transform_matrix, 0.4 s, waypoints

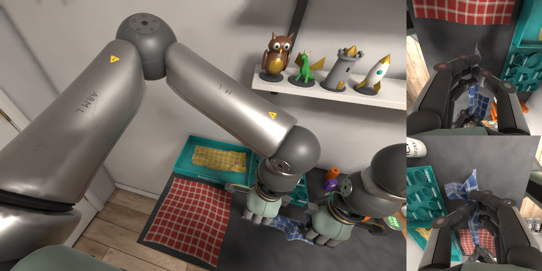R 387 -202 136, 10 0 -100, -100 0 -10, 0, tips 0 -5 142, 23 2 144, 0 11 148, -23 1 144. L 387 -53 140, 10 0 -99, 99 0 10, 0, tips 0 4 142, 23 0 143, 0 -11 147, -23 0 144. Base. Camera 134 24 650, 69 22 -69, 31 -95 0
right matrix: 0.003 -0.995 0.097 0.387 -1.000 -0.002 0.003 -0.202 -0.003 -0.097 -0.995 0.136; gripper: 0.000; thumb: 0.000 -0.005 0.142; index: 0.023 0.002 0.144; middle: 0.000 0.011 0.148; ring: -0.023 0.001 0.144
left matrix: 0.004 0.995 0.101 0.387 1.000 -0.004 0.002 -0.053 0.002 0.101 -0.995 0.140; gripper: 0.000; thumb: 0.000 0.004 0.142; index: 0.023 0.000 0.143; middle: 0.000 -0.011 0.147; ring: -0.023 0.000 0.144
base: 0.000 0.000 0.000

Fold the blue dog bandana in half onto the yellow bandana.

right matrix: 0.003 -0.992 0.129 0.388 -1.000 -0.002 0.005 -0.202 -0.005 -0.129 -0.992 0.154; thumb: 0.000 0.005 0.137; index: 0.023 0.000 0.143; middle: 0.000 -0.002 0.142; ring: -0.023 -0.001 0.144
left matrix: 0.004 0.992 0.129 0.388 1.000 -0.004 0.005 -0.051 0.005 0.129 -0.992 0.158; thumb: 0.000 -0.005 0.137; middle: 0.000 0.000 0.143; ring: -0.023 0.000 0.143
